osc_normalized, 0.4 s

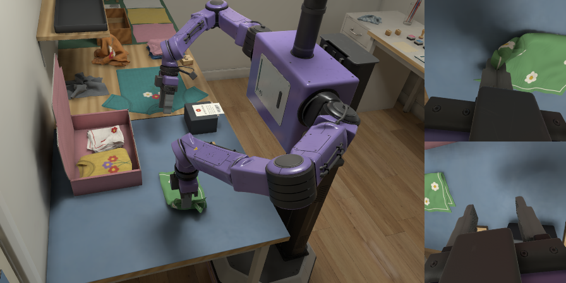R 411 -238 137, 20 29 -94, 4 -96 -29, 60. L 432 150 55, 0 2 -100, -7 -100 -2, 4. Base. Camera 631 826 896, -28 -71 -64, -95 31 7

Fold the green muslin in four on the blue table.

[0.000, 0.000, 0.000, 0.000, 0.000, 0.000, -0.28, -0.009, -0.238, 0.122, 0.167, -0.009, 0.042, 0.86, 0.000, 0.000, 0.000]
